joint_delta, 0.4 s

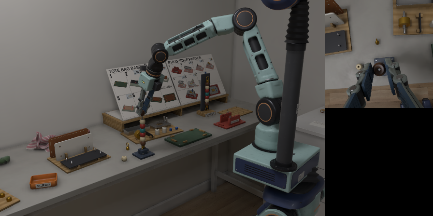R joints 18 25 55 102 -41 49 -128, 553 200 225, 38 2 -93, 4 -100 -1, 25. Torso joints 330. Base. Camera -505 1171 677, 66 -69 -30, -72 -69 -1

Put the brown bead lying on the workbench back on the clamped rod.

R495505493509490488510495
